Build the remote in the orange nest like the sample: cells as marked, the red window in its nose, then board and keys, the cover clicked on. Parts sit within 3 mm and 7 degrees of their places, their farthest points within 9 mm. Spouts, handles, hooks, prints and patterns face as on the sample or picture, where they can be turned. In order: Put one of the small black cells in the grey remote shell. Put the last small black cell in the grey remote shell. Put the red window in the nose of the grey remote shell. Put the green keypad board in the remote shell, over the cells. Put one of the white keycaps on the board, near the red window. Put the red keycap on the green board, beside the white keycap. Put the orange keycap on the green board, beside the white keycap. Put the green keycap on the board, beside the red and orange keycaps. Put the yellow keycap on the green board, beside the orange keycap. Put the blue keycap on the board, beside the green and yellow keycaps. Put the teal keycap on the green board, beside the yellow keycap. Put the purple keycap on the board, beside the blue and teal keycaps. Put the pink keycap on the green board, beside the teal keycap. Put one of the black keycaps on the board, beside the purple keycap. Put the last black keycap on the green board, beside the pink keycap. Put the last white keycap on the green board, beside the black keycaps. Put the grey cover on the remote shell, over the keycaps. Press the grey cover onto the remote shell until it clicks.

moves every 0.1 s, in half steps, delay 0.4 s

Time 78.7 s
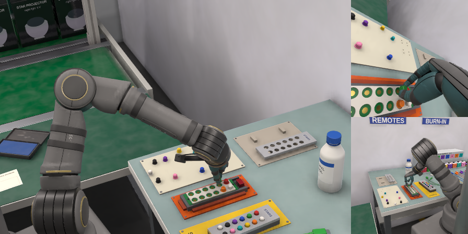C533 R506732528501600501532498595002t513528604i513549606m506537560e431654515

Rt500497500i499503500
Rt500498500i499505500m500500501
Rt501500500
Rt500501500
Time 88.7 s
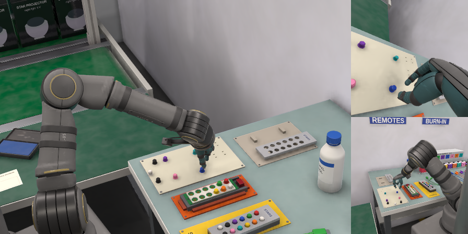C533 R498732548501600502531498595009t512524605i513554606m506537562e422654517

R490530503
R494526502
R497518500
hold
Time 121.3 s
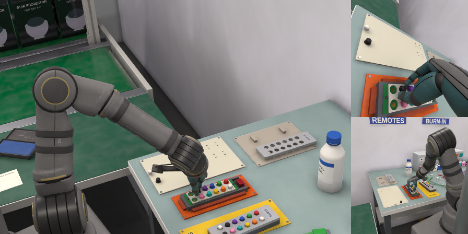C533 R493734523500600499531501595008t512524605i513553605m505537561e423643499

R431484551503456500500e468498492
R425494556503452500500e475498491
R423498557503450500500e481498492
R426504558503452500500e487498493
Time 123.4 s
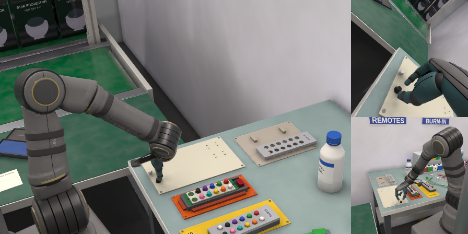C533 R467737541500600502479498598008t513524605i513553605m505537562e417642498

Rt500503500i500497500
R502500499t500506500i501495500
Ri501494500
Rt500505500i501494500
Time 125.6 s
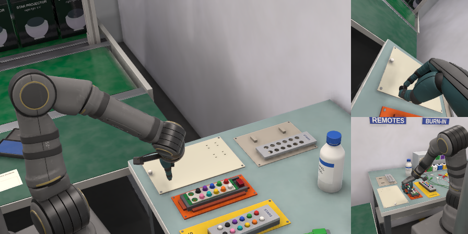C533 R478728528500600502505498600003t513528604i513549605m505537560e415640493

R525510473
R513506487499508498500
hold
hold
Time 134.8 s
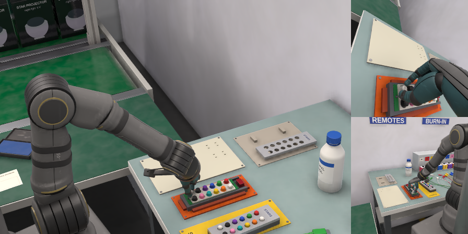C533 R488735521500600502530498595006t512526604i513553605m506537560e426637479

R563480545497482482500t500485500i500517500m500500501e526514553
R562492548497482482500i500511500
R569500553497480482500
R582502563497474477500m500500501
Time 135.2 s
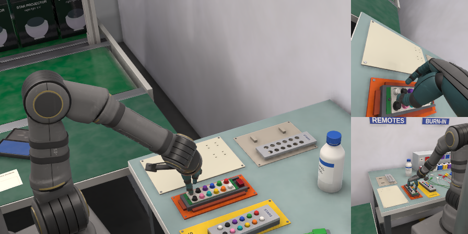C533 R492730524504600501527498596022t513515605i513563606m506537561e425638484

R595504570498470474500
R603504577498468471500
R607504579500468470500
R608504581501466469500e567578570
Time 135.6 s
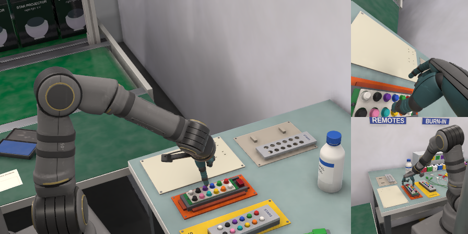C533 R502728532514599499516499599041t512503605i513576606m506537562e429642498

R611502581504466469500e567588567
R611502581505466468500e569598560
R610502579507466467500e574600546
R610500579507466467500e582604527
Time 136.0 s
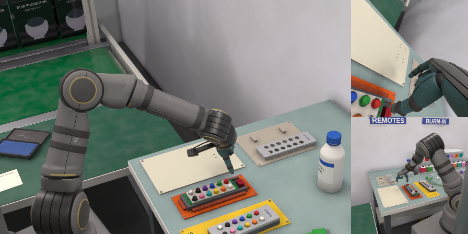C533 R519728544529596501499499600042t513502605i513576606m506537562e439653511

R607502576508468468500e587606508
R600506574510470470500
R582514560509474475500
R555520541507482482500
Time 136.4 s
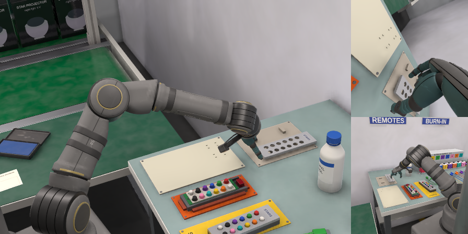C533 R537728557543590510480499598042t513502605i513576606m506537562e451668519

R530520522504490489500
R513514510
R505506504503498498500
hold
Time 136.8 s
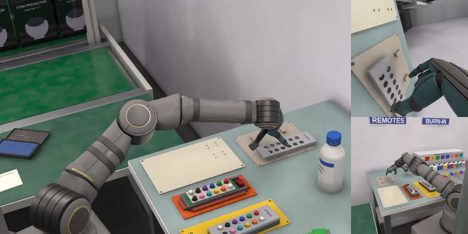C533 R552730568553582521465499594042t513502605i513576606m506537562e464683516

hold
hold
R502506499
R502514499
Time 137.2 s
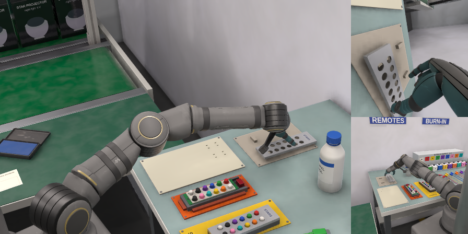C533 R555732570555580524462499593042t513502605i513576606m506537562e466686515

R502526499499500498500
R500532497
R500532497
R500526497
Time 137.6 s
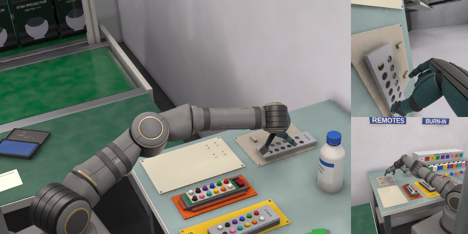C533 R555733570555580524462498592042t513502605i513576606m506537562e467686515

R502516499
hold
R500504500
Rt500501500i500499500
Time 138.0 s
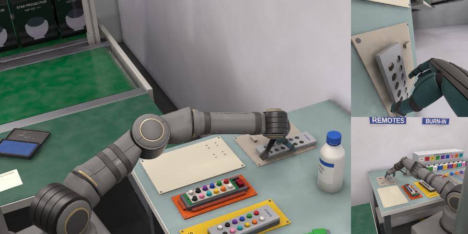C533 R555738570556580524462499592042t513502605i513576606m506537562e467688516

Rt500504500i500496500
hold
Ri500496500
Rt500503500i500496500
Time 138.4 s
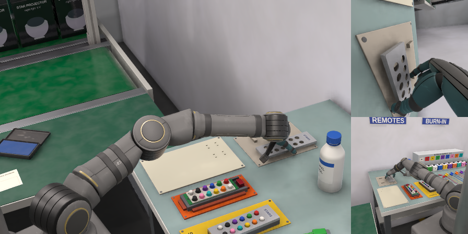C533 R555739570556580524462499592041t513503605i513576606m506537562e467689516

hold
Rt500503500i500496500
Rt500501500i500498500
Rt501510499i501490499m500500498
Rt501519498i501482497m500500497
Rt501521497i502479496
Rt501524496i502477496m500500497
hold
Rm500500497
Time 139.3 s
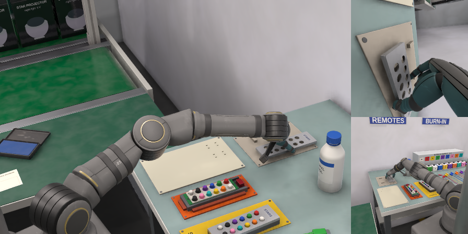C533 R555739570556580524462499592032t513508605i512568605m506537560e467689516

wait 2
R500486497m500500498
R500468497
R494438492
R483418485m500500498
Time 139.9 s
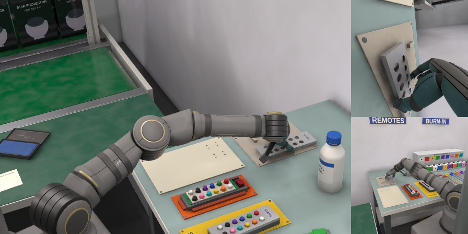C533 R555739570556580524462499592031t512509605i513569605m506537556e467689516

R457428460
R428454437
R404480415
R392494407
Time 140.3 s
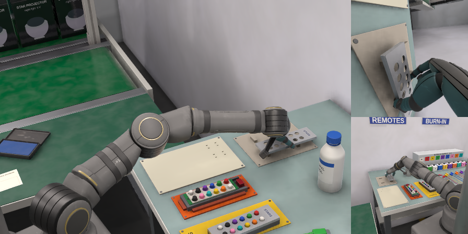C533 R555732569556580524462499592031t512509605i513569605m506537555e465685516

R387500403
R386502401
R386502401
R387502400
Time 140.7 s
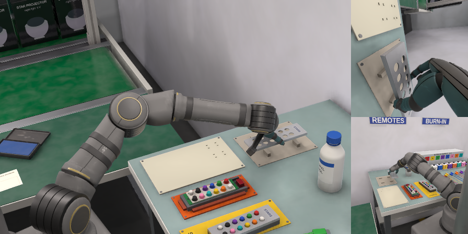C533 R542726558556579524462499593031t512509605i513569605m506537553e452670519

R388502402e429430454
R390504403
R395506407
R404514415500500503500e442484494
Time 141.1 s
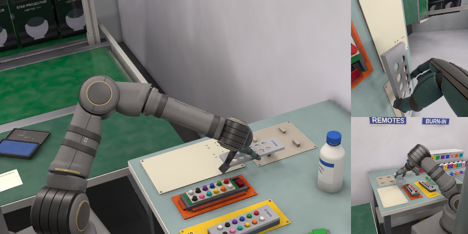C533 R524726543556579524462499593031t512509605i513569605m506537553e438658517

R428522437e458548563
R457528460e476586597
R481520482e491578580
hold
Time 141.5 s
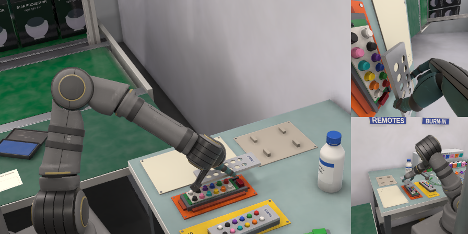C533 R508727528556579524462499593031t512509605i513569605m506537553e428649510

hold
hold
hold
hold
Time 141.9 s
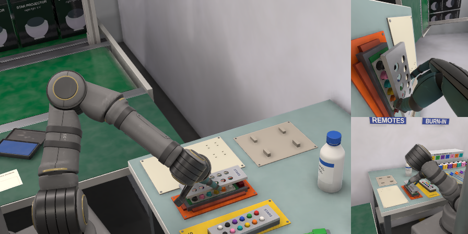C533 R502730524555580524462499593031t512509605i513569605m506537553e425660522

R503510500e503514510
R503518500498500501500e508526519
R503524500e508538527
R503524500e509542528
R500522500e508542527
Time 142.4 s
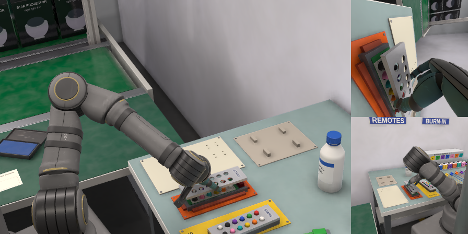C533 R502730523556580524462499593031t512509605i513569605m506537553e425661523

R502520499t501517498i502482498e507536522
R502514499t500506500i500494500
Rt500499500i500501500
Rt500499500i500501500
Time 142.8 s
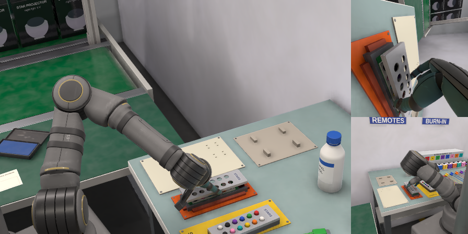C533 R502734524555580523462499593031t512509605i513569605m506537553e426667527

Rt500498500i500502500
Rt500498500i500502500
Rt500496500i500504500m500500501
Rt500497500i500503500m500499505
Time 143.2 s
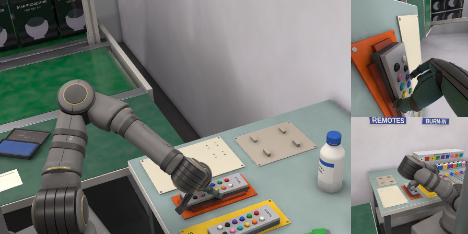C533 R502736524555580523462499593034t512508605i513570606m506537553e427670529

Rm500499506
Rm500499506
Rt501500500m500500504
Rm500501503
Rt500501500
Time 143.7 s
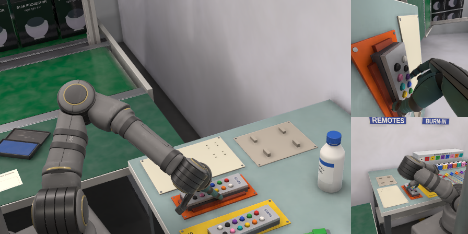C533 R502736524555580523462499593039t512504605i513574606m506536556e427670529

hold
hold
R500486500
R500476500500500503500
R499472498494500515500
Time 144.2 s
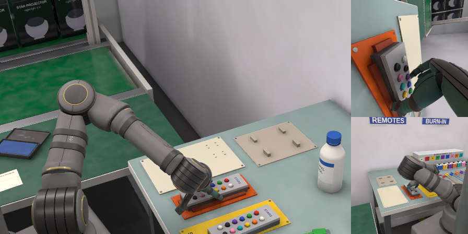C533 R502736524555580523462499593039t513504605i513574606m506537562e427670529

R498478497486500528500t500502500i500499500
R496484495483500536500t500503500i500497500
R496490495483500536500t501513500i501487500m500500498e523506500
R498494497488500527500t500501500i500499500m499500500
hold
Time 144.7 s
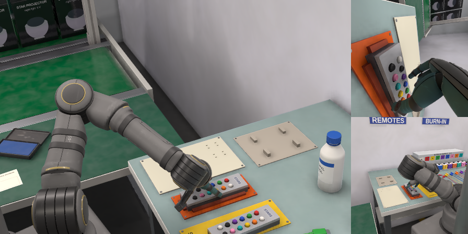C533 R502733524552583522462499593039t513504605i513574606m506537562e426669528

Rm500500501
Rt500501500i500496500
Rt500509500i500490500
Rt500503500i500498500
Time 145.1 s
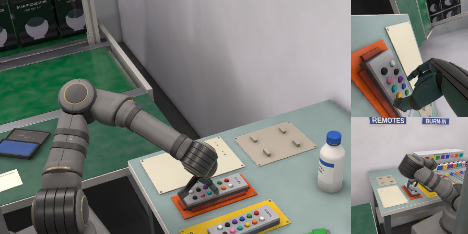C533 R500732523537592515462500593030t513510605i513568606m505537561e429669528

Rt501514498i501488498m500500499
Rt500502500i500496500m500500501
Rt500503500i500497500
Rt500507499i501492499m500499500
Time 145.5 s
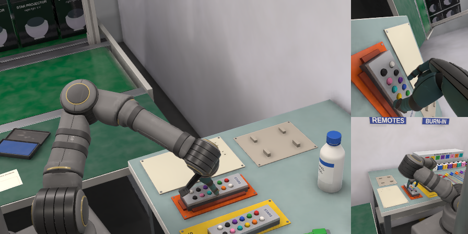C533 R500732523535593514462500593027t513512605i513565606m505537562e429669528

R502504499t500501500i500501500m500499500
R502510499m499500500
R502514499m500501500
R502516499
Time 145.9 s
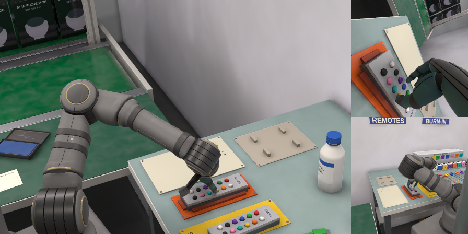C533 R500732523535593514462500593019t513517604i513561605m505537562e429669528

R502516499
R502520499t500499500
R502524499
R503526500
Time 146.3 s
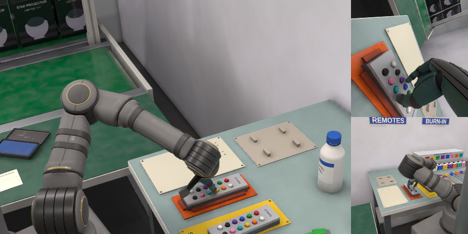C533 R500733523535593514462500593018t513518604i513561605m505537562e430670528

R503526500t502498501
hold
Rt503498501
Rt504497501
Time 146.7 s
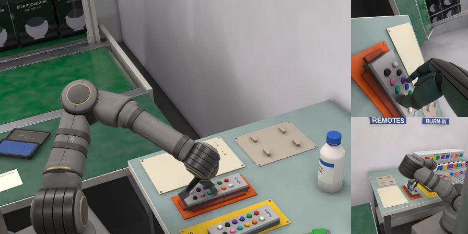C533 R500734523536592515462500593018t511519604i512561605m505537562e430669528

Ri502500501
Rt505497501
Rt505493501i502503501
R504514502t506486501i503511501
R503502500t507478500i503519500
R503478500t507470498i504527499
R503450500t502481499i504529498e488488494
R505418496t497496499i501513498e483472485
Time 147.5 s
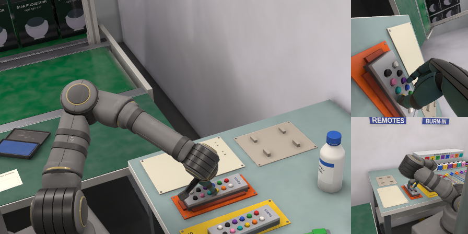C533 R500734523536592515462500593018t511518604i512561605m505537562e430669528

R506404488t496505500i498497500e485452471
R508402481t497506500i497492501e489442460
R510410474t498503500i498494501e495436451
R510428474e498450458
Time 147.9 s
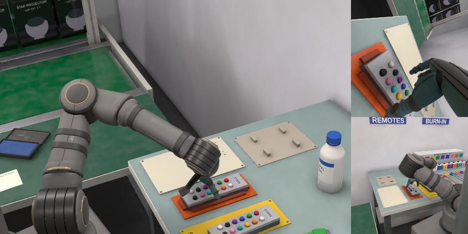C533 R501726523535593514462500593056t515494604i515588604m505537562e428668527

R508450481
R506472488
R504486495
hold
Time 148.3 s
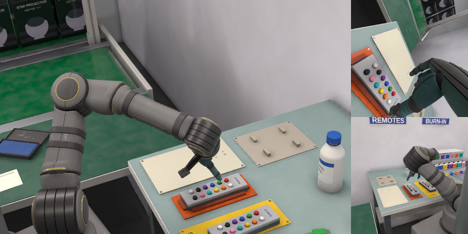C533 R502714520535593514462500593049t512498604i513581605m505537562e427659520

hold
hold
hold
hold
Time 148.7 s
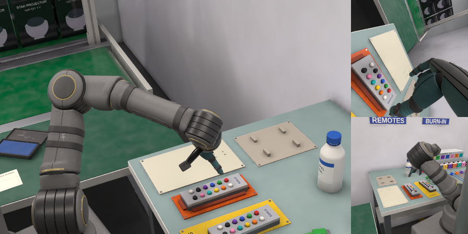C533 R502710518535593514462500593048t512498604i513581605m505537562e427657519

hold
hold
hold
hold
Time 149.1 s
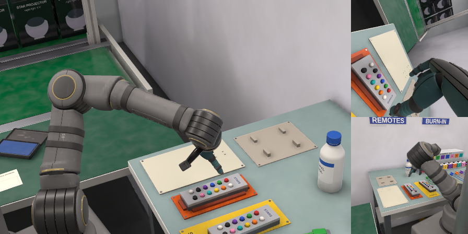C533 R502710518535593514462500593048t512498604i513581605m505537562e427657519

hold
hold
hold
hold
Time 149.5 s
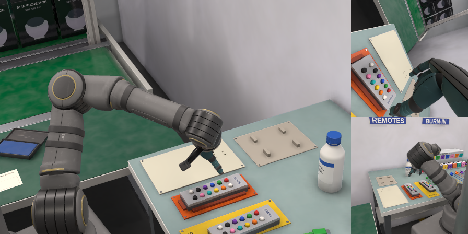C533 R502710518535593514462500593048t512498604i513581605m505537562e427657519

done
